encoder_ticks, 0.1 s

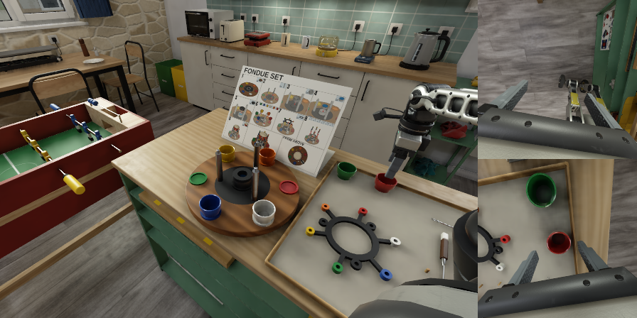R joints 63 91 -80 56 -79 76 -59, 277 -703 95, 1 0 -100, 37 -93 0, 77. L joints 117 78 -94 121 -73 106 -135, 330 330 286, 0 0 -100, 0 -100 0, 110. Torso joints 439. Base. Head -34 37. Camera 111 -49 506, 66 -45 -61, -56 -83 0
2762,3085,1137,2680,1147,2913,1382,77,3378,2940,983,3424,1214,3259,511,110,439,0,0,2048,1658,2472

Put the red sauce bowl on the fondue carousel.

2740,3075,1120,2664,1167,2882,1368,77,3378,2941,983,3424,1214,3259,511,110,439,0,0,2048,1658,2472
